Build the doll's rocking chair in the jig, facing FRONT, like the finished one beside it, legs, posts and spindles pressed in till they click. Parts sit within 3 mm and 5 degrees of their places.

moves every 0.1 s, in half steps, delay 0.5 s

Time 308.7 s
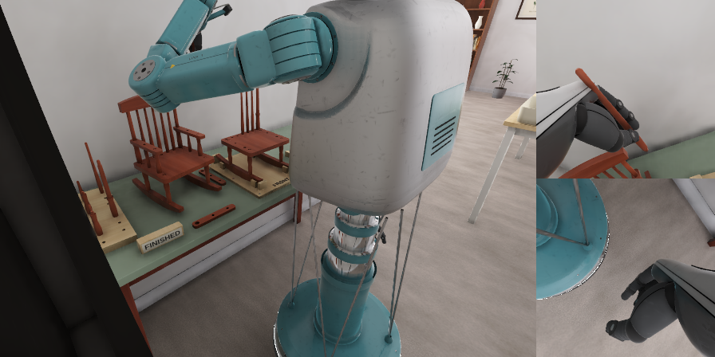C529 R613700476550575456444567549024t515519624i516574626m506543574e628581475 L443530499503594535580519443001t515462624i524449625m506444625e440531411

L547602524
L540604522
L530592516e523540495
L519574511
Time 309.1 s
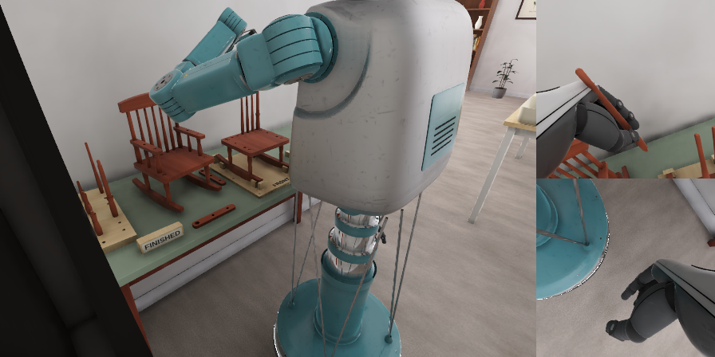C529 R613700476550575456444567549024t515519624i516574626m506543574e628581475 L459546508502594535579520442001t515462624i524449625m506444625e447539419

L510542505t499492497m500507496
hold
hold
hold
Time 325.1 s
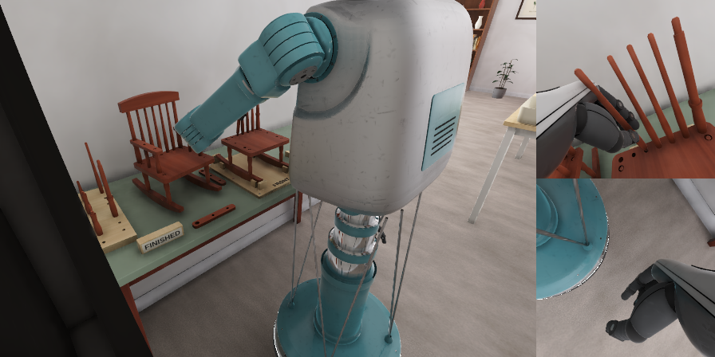C529 R613700476550575456444567549024t515519624i516574626m506543574e628581475 L474579511499593536579523443002t515463624i524449625m507444625e458559418

L488506510487500487500
L491508508491500489500t500491497i499502499m499507497
L496510505494500494500
hold
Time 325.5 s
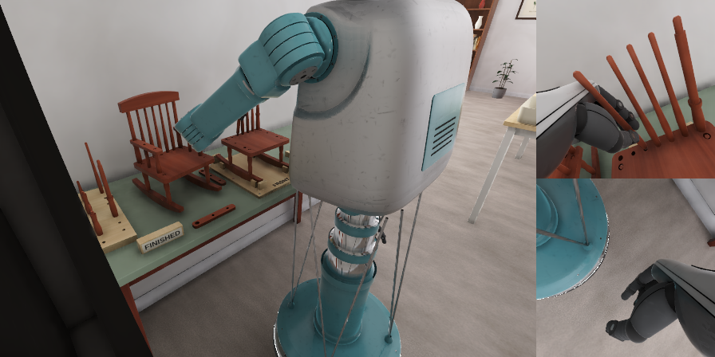C529 R613700475550575456444567549024t515519624i516574626m506543574e628581475 L473579512502595532579518442002t514463624i524449625m507444625e458558419

hold
L499506498
L499502498
L499498498
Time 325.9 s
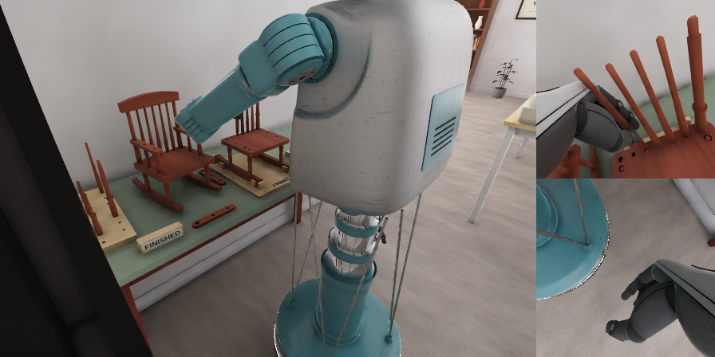C529 R613700475550575456444567549024t515519624i516574626m506543574e628581474 L471579514510597524580506440001t515463624i524449625m507444625e458554423

L500494500
L498492501
L500492500
L500496500
hold
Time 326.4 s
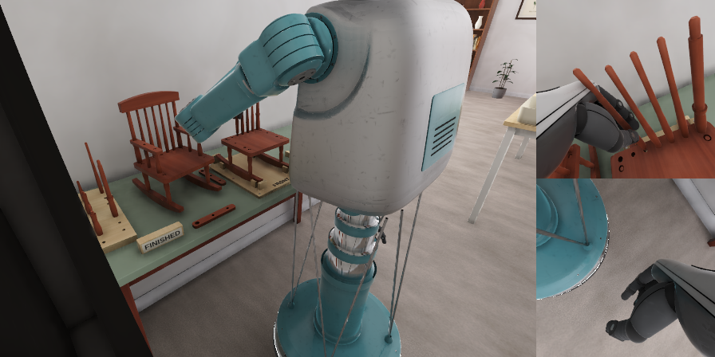C529 R613700475550575456444567549024t515519624i516574626m506543574e628581474 L471579514511597523580505440001t515462624i524449625m506443625e458554423

hold
L495492484
L490484473
L493488478
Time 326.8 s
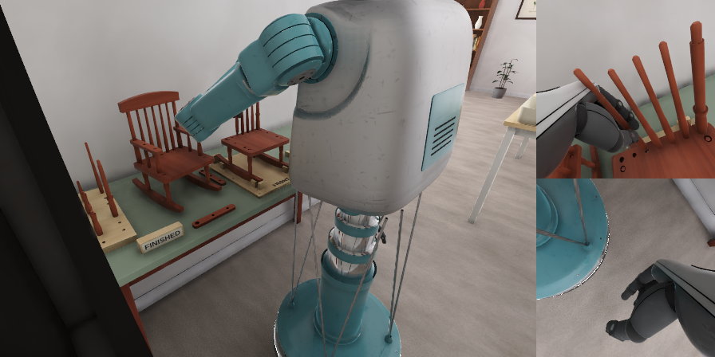C529 R613700476550575456444567549024t515519624i516574626m506543574e629581475 L471577514511597523580505440001t515462624i524449625m506443625e458554424

L497496492
hold
hold
L500500500
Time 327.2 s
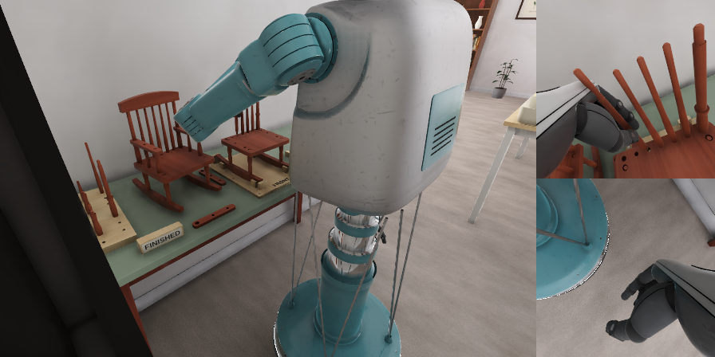C529 R613700476550575456444567549024t515519624i516574626m506543574e629581475 L470576512511597523580505440001t515462624i524449625m506443625e457553423

L500502500
L500504500
L500504500
L500504500
L500506500
L500506500
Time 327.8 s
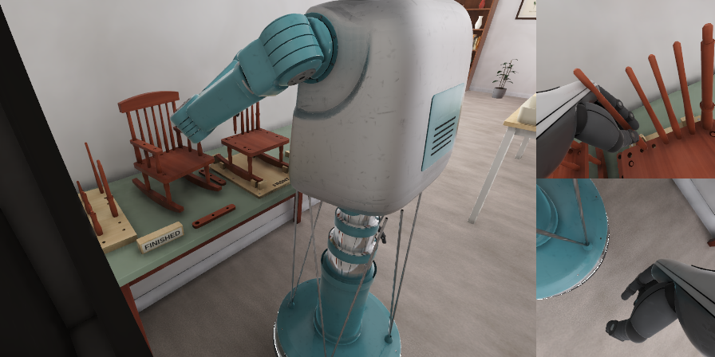C529 R613700476550575456444567549024t515519624i516574626m506543574e628581475 L470575510511597523580505440001t515462624i524449625m506443625e456553421

L500506500
hold
L500504500
L500506500
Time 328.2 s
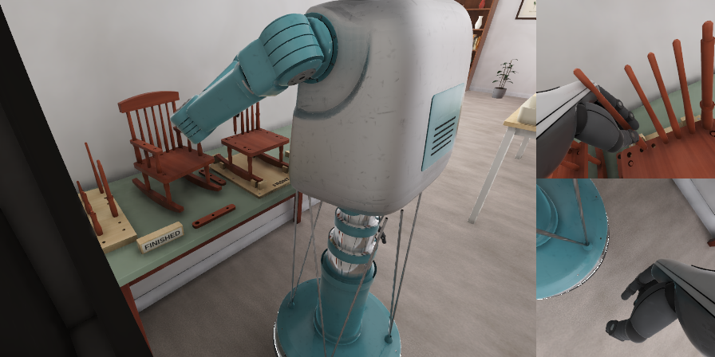C529 R613700476550575456444567549024t515519624i516574626m506543574e628581475 L470576510511597523580505440001t515462624i524449625m506443625e456554421

L500506500
L500504500
L502504499
L502506499
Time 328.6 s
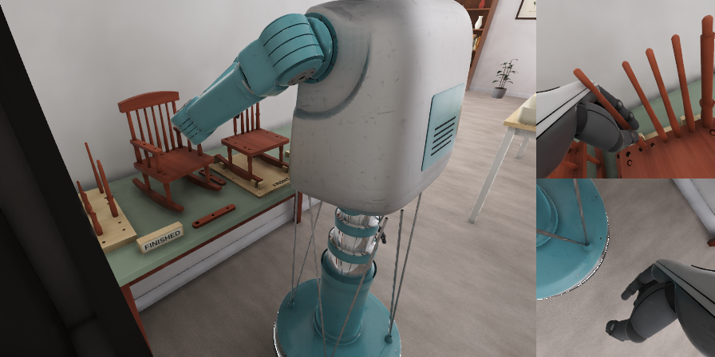C529 R613700476550575456444567549024t515519624i516574626m506543574e628581475 L470577511511597523580505440001t515462624i524449625m506443625e456554420

L500504500
L498504501
L500506500
L500500500
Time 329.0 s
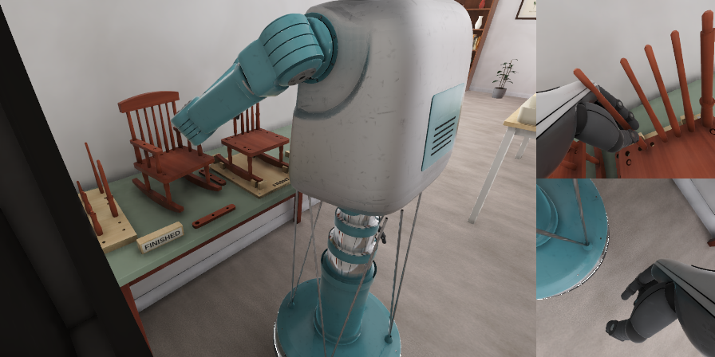C529 R613700476550575456444567549024t515519624i516574626m506543574e628581475 L470578511511597523580505440001t515462624i524449625m506443625e456555420

hold
hold
hold
hold
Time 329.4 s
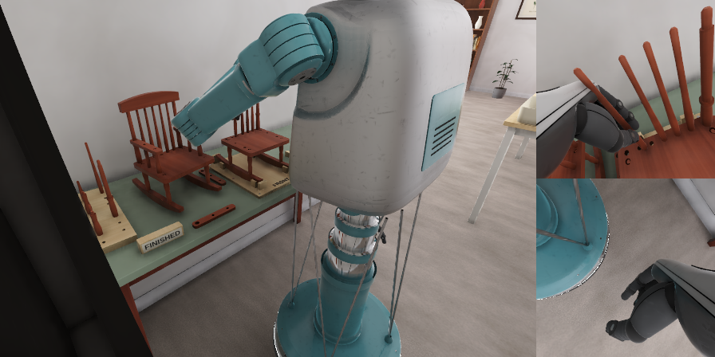C529 R613700476550575456444567549024t515519624i516574626m506543574e628581475 L470578511511597523580505440001t515462624i524449625m506444625e456555420

hold
L503490505506500506500
L505480511513500513500
L507482515518500517500
L507490515519500519500
L504498509513500513500
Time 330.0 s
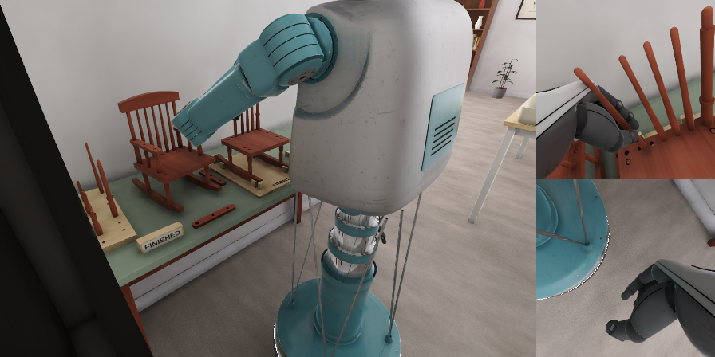C529 R613700476550575456444567549024t515519624i516574626m506543574e628581475 L470578511511597523580505440001t515462624i524449625m506444625e456555420

hold
hold
hold
L510512489
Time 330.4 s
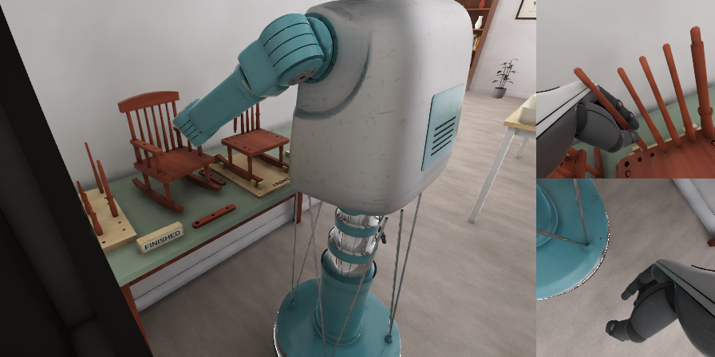C529 R613700476550575456444567549024t515519624i516574626m506543574e628581474 L471575513502595532579518441001t515462624i524449625m506444625e457555420

L517522479501502497500
L514520481
L505512492500500500500
L502508499
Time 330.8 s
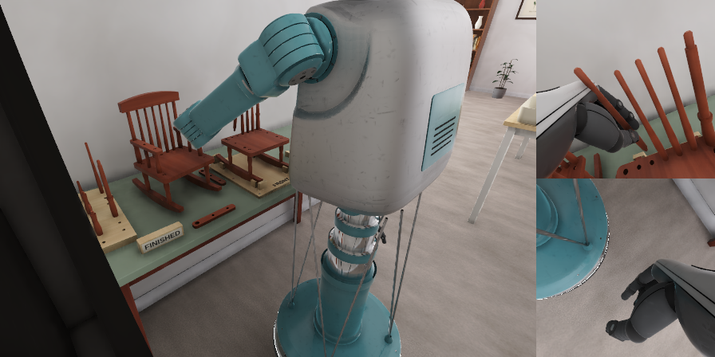C529 R613700476550575456444567549024t515519624i516574626m506543574e628581474 L471575514499593536578523442001t515462624i524449625m506444625e457556420

L502504499
L503504498
L502504496499500498500
L497502502494500494500
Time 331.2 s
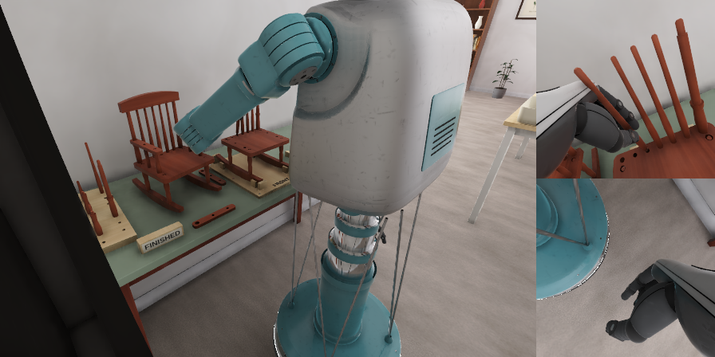C529 R613700475550575456444567549024t515519624i516574626m506543574e628581475 L473578511500593536578523442001t515462624i524449625m506444625e458559417

L489500509488500489500
L486500516484500486500
L486502516484500486500
L489504512488500489500e496484517
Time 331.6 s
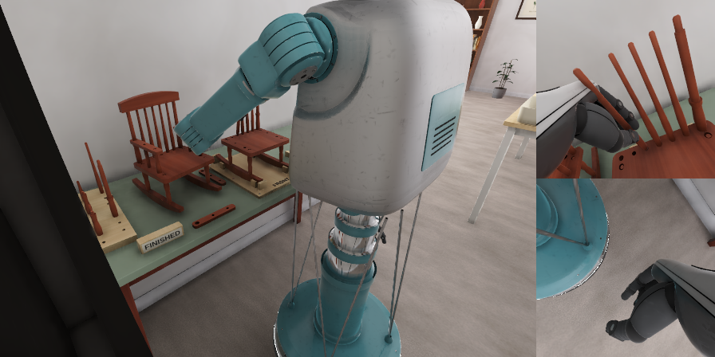C529 R613700476550575456444567549024t515519624i516574626m506543574e628581475 L474579511500593536578523442001t515462624i524449625m506443625e458559417

L493506507492500491500
hold
L498504501
hold
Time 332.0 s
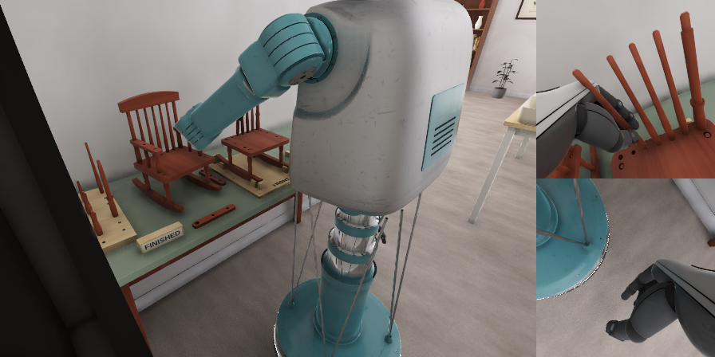C529 R613700476550575456444567549024t515519624i516574626m506543574e628581475 L472579513507596528580512440001t515462624i524449625m506444625e458557420

hold
L500500500
L500496500
L498492501
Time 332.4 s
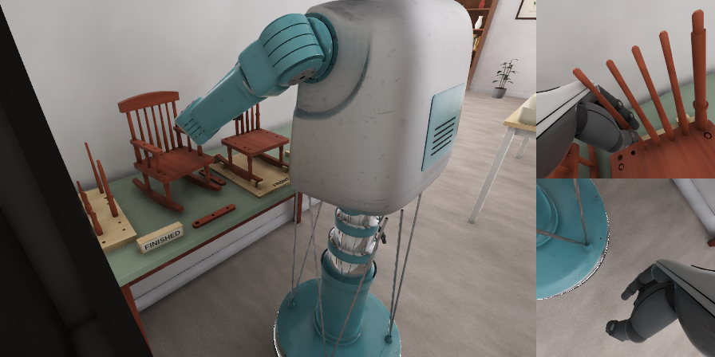C529 R613700476550575456444567549024t515519624i516574626m506543574e628581474 L471580514512597523580504440001t515462624i524449625m506444625e458555422

L498490501500500500500
L500492500
L502494499t499492497
L500496500
L500498500
hold
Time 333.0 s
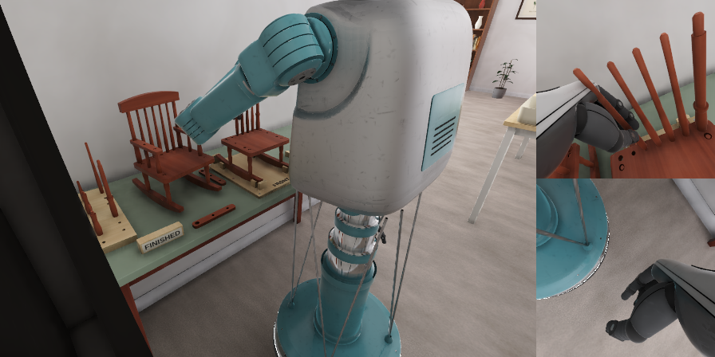C529 R613700476550575456444567549024t515519624i516574626m506543574e628581474 L471579514512597523580504440001t515462624i524449625m506444625e458555422

hold
L497492488
L495484477498500501500
L495488482
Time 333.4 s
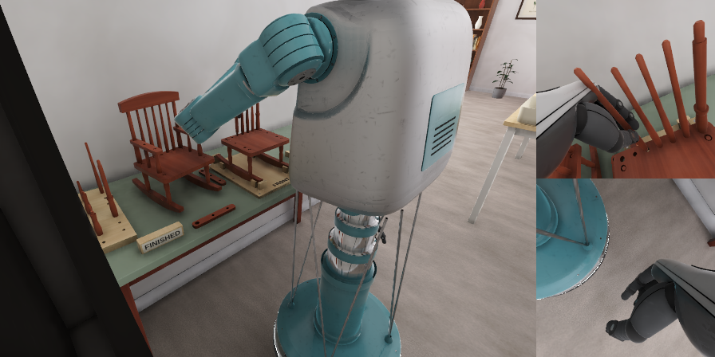C529 R613700476550575456444567549024t515519624i516574626m506543574e629581475 L471577514512597523580504440001t514462624i524449625m506444625e458554423

hold
L500500500
hold
hold
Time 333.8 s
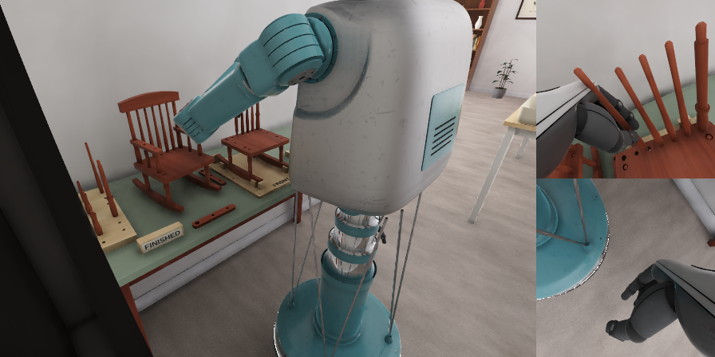C529 R613700476550575456444567549024t515519624i516574626m506543574e629581475 L470576512512597523580504440001t514462624i524449625m506444625e457554422

hold
L500502500
L500504500
L500506500
L500506500
L500506500
L500506500
